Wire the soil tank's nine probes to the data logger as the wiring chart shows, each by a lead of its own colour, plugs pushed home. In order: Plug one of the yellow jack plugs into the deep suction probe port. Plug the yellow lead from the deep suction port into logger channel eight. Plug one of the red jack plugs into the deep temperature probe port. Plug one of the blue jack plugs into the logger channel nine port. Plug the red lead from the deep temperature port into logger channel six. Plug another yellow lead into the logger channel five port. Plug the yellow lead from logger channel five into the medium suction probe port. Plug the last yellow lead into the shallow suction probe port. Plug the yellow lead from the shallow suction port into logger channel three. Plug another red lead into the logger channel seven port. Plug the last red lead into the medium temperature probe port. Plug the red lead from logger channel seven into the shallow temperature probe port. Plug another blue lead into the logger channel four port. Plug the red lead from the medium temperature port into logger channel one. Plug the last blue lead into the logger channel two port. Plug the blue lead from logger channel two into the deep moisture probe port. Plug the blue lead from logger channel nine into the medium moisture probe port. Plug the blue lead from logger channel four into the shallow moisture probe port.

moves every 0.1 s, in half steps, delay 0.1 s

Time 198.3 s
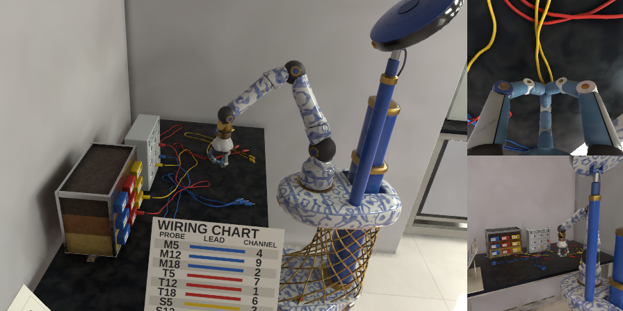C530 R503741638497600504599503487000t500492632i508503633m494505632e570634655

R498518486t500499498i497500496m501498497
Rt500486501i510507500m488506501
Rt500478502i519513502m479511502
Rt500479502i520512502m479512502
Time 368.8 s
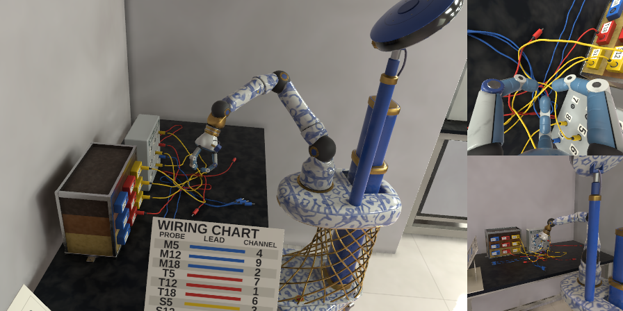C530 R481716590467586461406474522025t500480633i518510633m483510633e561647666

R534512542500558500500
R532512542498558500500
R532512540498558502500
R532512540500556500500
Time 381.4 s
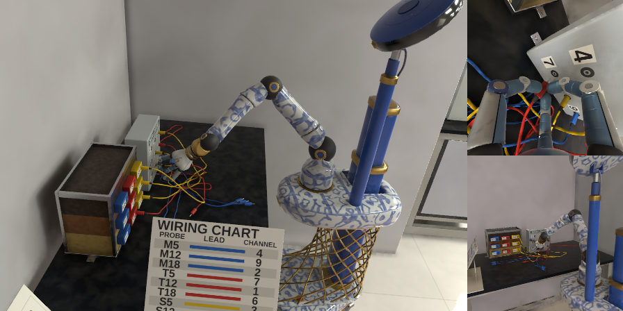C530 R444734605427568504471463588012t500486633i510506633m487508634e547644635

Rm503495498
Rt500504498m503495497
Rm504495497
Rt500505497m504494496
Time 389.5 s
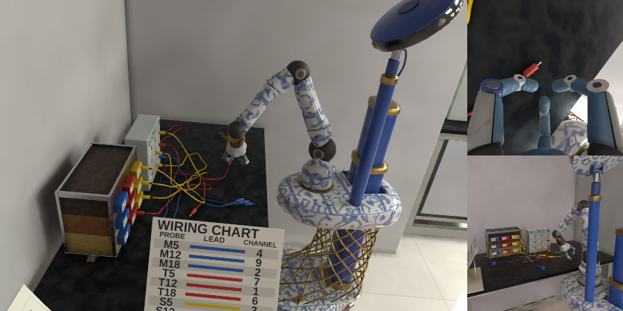C530 R523737647508585551593475528025t500479632i518511632m482510632e573626634

hold
hold
hold
R482512510
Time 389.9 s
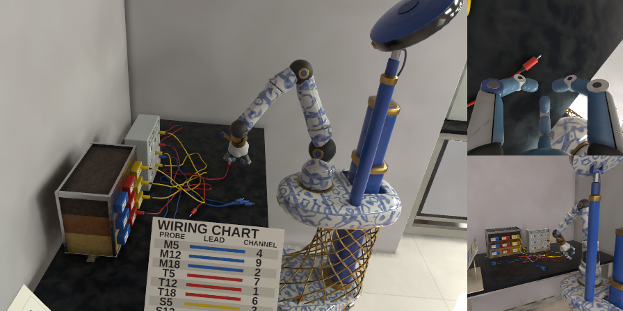C530 R524737646508586551593475528025t500479632i518511632m482510632e574626634

R464524520
R456534524500498498500
R462538522
R476536512
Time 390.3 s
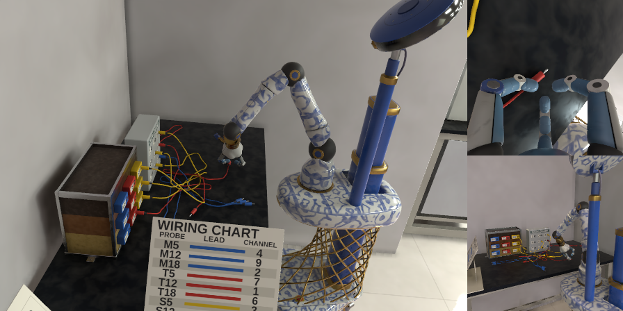C530 R517742651509586551592473528025t500479632i518511632m482510632e567630637

R490532504t500503500i498498500m502499500
R498520500500498502500t500505500i496497500m504498500
R502512500
R502512502t500504501i496498500m502497501
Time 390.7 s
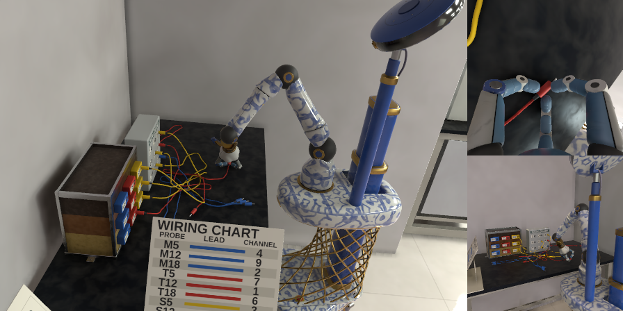C530 R514747651508586550592474529019t500483632i515509632m486510632e562634639

Rt500503501i501500500m502497501
Rt500499501i500499500m500498501
Rt500500499i497498498m500497499
R502512504t500501499i495497498m501497498
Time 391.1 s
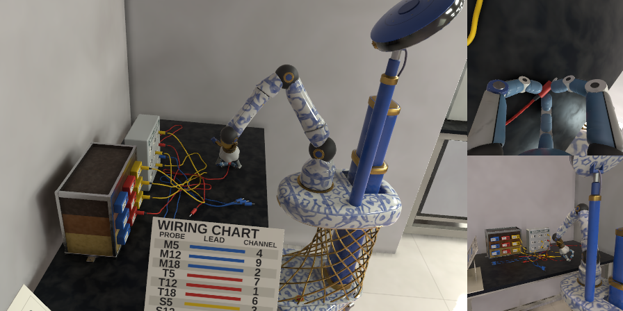C530 R515747651508586550592474529016t500485632i516509632m489509632e562634639

hold
hold
R502488498500496498500
R502464492502490498500
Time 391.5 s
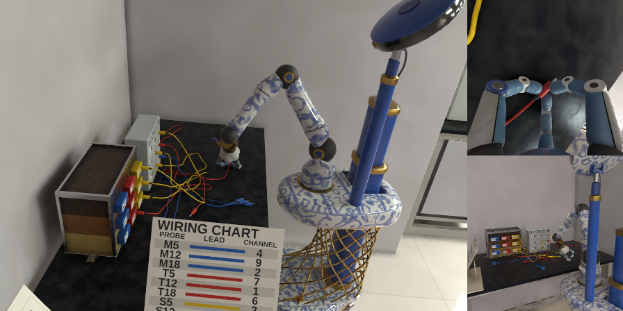C530 R515746651508586550592474530013t500485631i512507630m489509631e563633639

R502450480502478500500
R504448468500466500500i500500501m501498500
R504452462500460500500
R504454462502458498500
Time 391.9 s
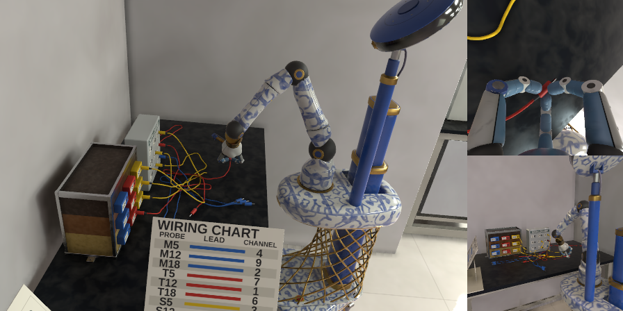C530 R515737647498586551585474546012t500485632i511507631m488508632e570628635

R504456462502458498500i499499500m502498499
R502456462500458500500t500502499i498499499m503498498
R500456460500458500500t500503499
R498458460500458498500i498499499m504497497
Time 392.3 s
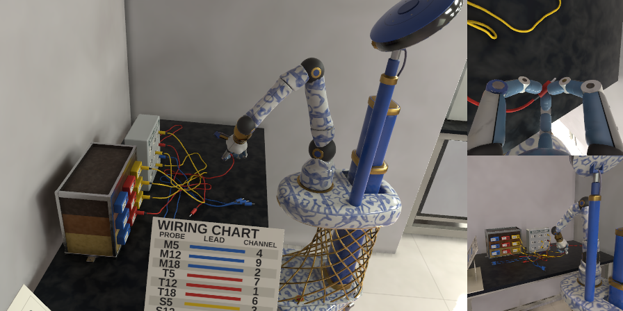C530 R514728638482586549566474570011t500486632i511506631m489508632e583622628

R492464458500458498500t500503499
R488468456500460500500i499499500m504497497
R480470454500460500500t500503498
R474472452500458500500
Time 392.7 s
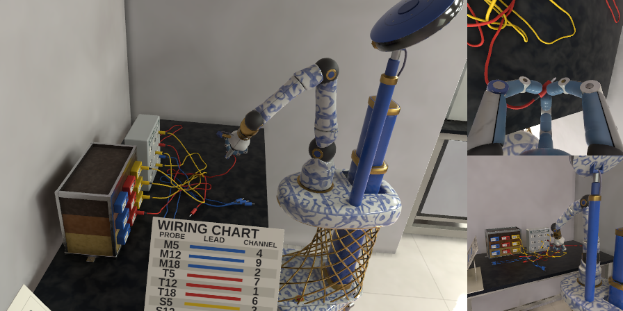C530 R512720629468586541542474587010t500486632i510506630m489509632e595619621

R472478450500458500500
R470480448500458498500i500500501
R468478448500458498500m504496496
R468478448500458500500
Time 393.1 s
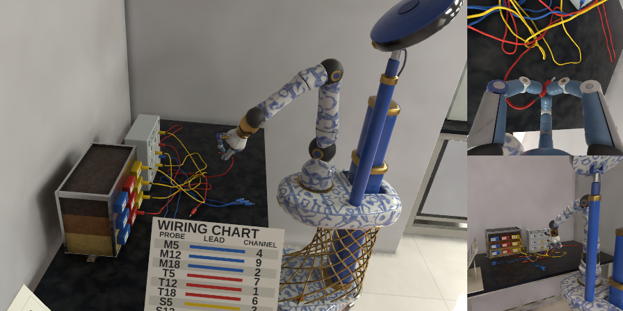C530 R505715618458586530513473596010t500486632i510506631m489509632e599619618

R466480448498458502500
R464486450498458500500
R452502450500456500500
R440524454500458502500e428512547
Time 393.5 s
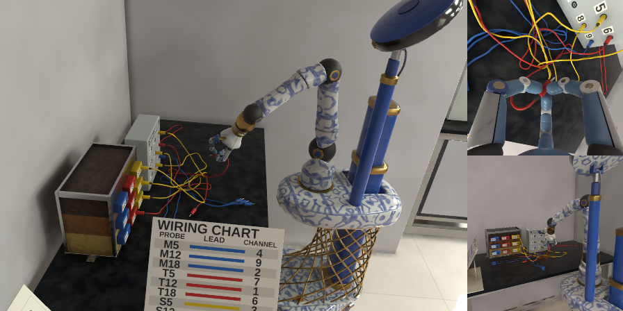C530 R497711606451586515482474595010t500486632i510506631m489509632e597619619

R428554475500468506500e402524555
R420572495500480508500e394534541
R412556499500490512500e408536521
R406526503500496518500
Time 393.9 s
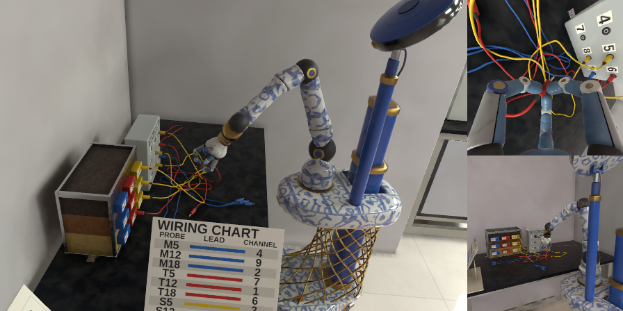C530 R478724602445583505464471589010t500486632i510506631m490509631e573626629

R404498507500498520500
R406486505500500520500
R406488505500500520500
R410500505500500518500
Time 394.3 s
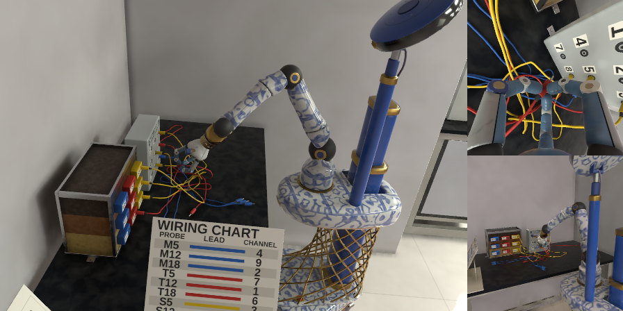C530 R460723603436576505467467589010t500486632i510506631m490509631e564631630

R428524505500500514500
R448546504
R468552502t500503498i499501500m503494497
R480544502
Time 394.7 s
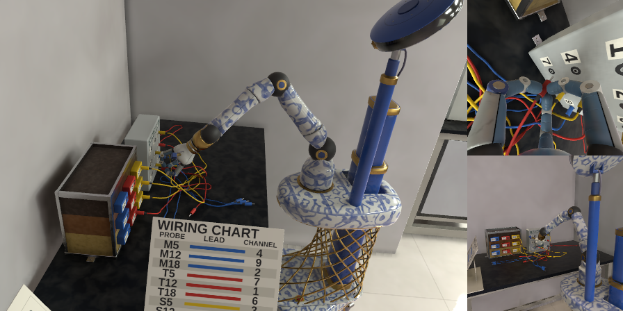C530 R446729603430572505469465588010t500486632i510506631m490509631e553638629

R490526502i498499498m503495498
Rt500503499m502496499
Rt500502500i500499500m501497500
R500500500
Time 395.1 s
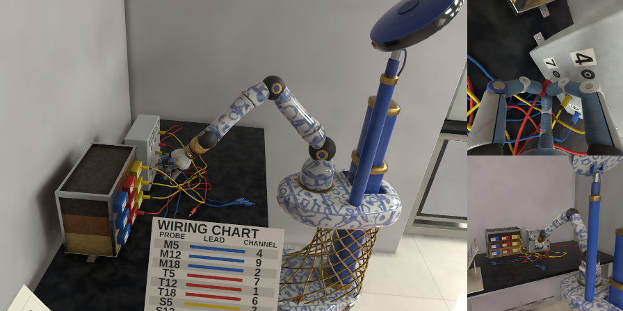C530 R444734604430571505470464588009t500486632i509505630m490509632e549642629

Rm501496499
Rt500503498m502496498
R490502504498504500500
R480506508498510500500
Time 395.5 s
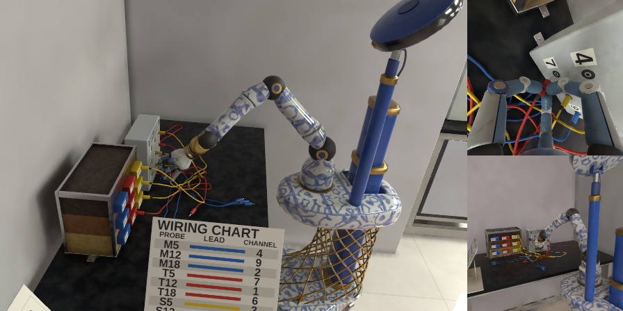C530 R443734604430571505471465589009t500486633i509505631m490509633e548643629

R484506506
hold
hold
hold
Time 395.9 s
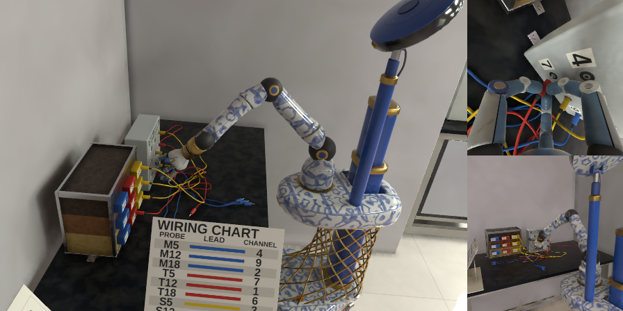C530 R441735605430571507474465590009t500486633i509505631m490509633e546644628

hold
R500500498500494498500
R500502498500490498500
R498506502500492498500
R494508506
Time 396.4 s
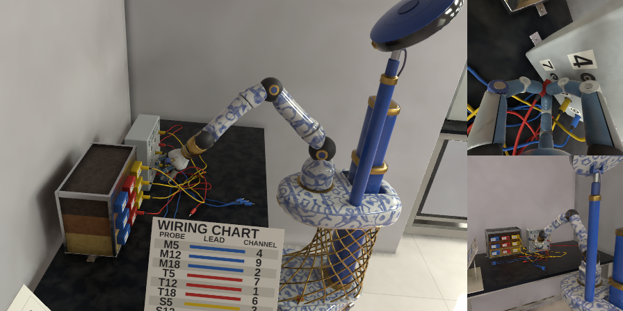C530 R441735605431572504470465589009t500486633i509505631m490509633e546644630

R492510506
R494508506
R494500502
R492496500
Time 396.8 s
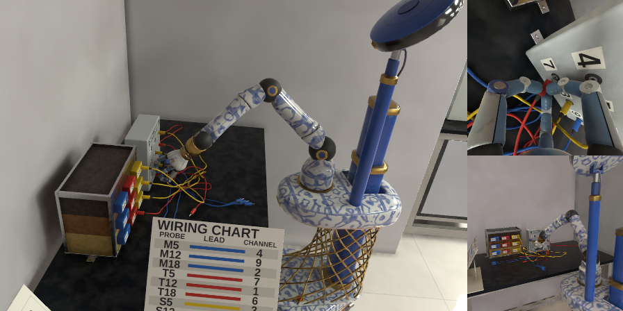C530 R440737606431572504469466588009t500486633i509505631m490509633e545646630

hold
Ri499499500m503496498
Rt500504498i498499499
Rm504495497
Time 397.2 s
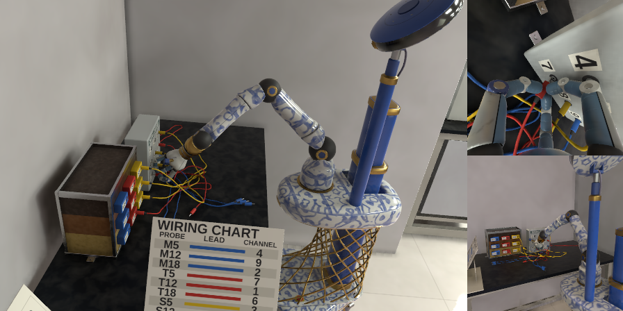C530 R440737606431572504469466589009t500486633i509505631m490509633e545646630

Rt500505497i497498498m505494496
R496500500500500504500t500508495i493496495m509492493
R496500500500500508500t500510493i491495493m512491490
R496498498500500510500t500511493
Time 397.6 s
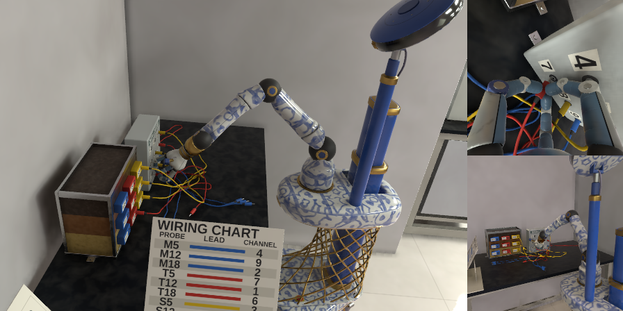C530 R439737606430571504469465589008t500486633i508504630m490509633e545646630

R496498498500500512500
R494498498500500512500i495497497
R496500498500500510500t500510494i497499500m509490492
R498500498500500510500t500508496i501501504m505490495e496504502
